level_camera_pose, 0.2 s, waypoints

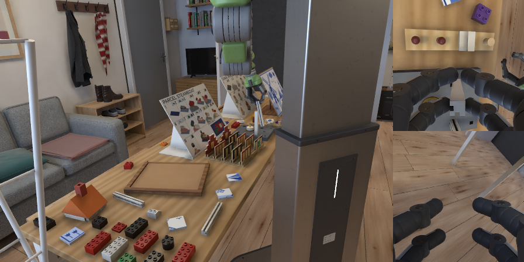R 566 642 1262, -7 42 90, 78 -55 32, 29, tips 18 -23 147, 18 22 147, -18 22 147, -18 -22 147. L 321 356 1420, 29 96 -3, 84 -27 -46, 2, tips 19 9 144, 18 -8 145, -18 -15 147, -18 13 147. Base. Camera 1278, -2 34 94, 100 7 0
R641661565493542590578445532029t500500500i500500500m500500500r500500500 L580589605529596497584473454002t500500500i500500500m500500500r500500500 B500500500

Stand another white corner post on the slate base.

R641661565493542590578445532030 L580589601529596497584473453000t500481490i500527483m500532482r500468482 B509490508
